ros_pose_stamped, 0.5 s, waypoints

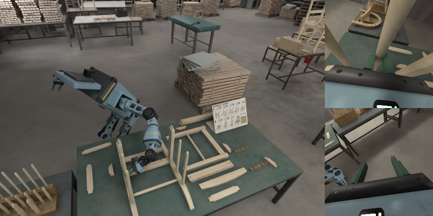R 220 -752 819, 75 44 -49, 51 -86 0, 68. L 434 698 856, 76 -43 -48, -49 -87 0, 20. Base. Camera 809 1305 1917, -62 -50 -61, -64 77 1
right_pose: {position: {x: 0.2205, y: -0.7520, z: 0.8190}, orientation: {x: -0.834, y: -0.226, z: -0.485, w: 0.133}}
right_gripper: {position: 0.0677}
left_pose: {position: {x: 0.4337, y: 0.6978, z: 0.8558}, orientation: {x: 0.833, y: -0.219, z: 0.492, w: 0.127}}
left_gripper: {position: 0.0200}
base: {forward: 0.0000, left: 0.0000, turn_left: 0.000}

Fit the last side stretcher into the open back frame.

right_pose: {position: {x: 0.2208, y: -0.7522, z: 0.8190}, orientation: {x: -0.832, y: -0.226, z: -0.489, w: 0.131}}
left_pose: {position: {x: 0.4337, y: 0.6978, z: 0.8458}, orientation: {x: 0.830, y: -0.224, z: 0.494, w: 0.129}}
left_gripper: {position: 0.0000}
base: {forward: 0.0004, left: -0.0003, turn_left: 0.000}
